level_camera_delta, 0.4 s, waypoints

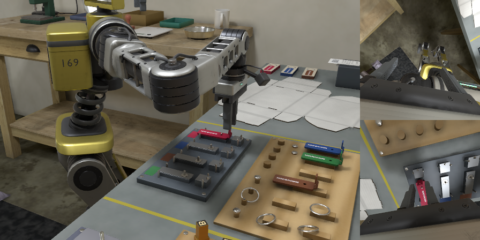R 128 395 922, 0 100 0, -45 0 -89, 25. L -139 155 1388, 0 100 0, 26 0 -96, 110. Base. Camera 457, 0 39 92, 100 0 0

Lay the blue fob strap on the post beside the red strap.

R561477483 L500500500
